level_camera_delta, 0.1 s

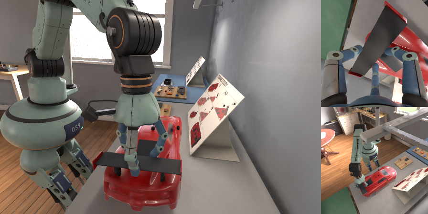R -36 245 293, 4 100 -8, 12 8 99, 55, tips 0 -40 147, 28 20 146, -26 19 145. Base. Camera 432, 2 38 92, 100 -4 0

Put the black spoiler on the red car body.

R500501500500500500485t500506499i497496499m502497499 B500500500
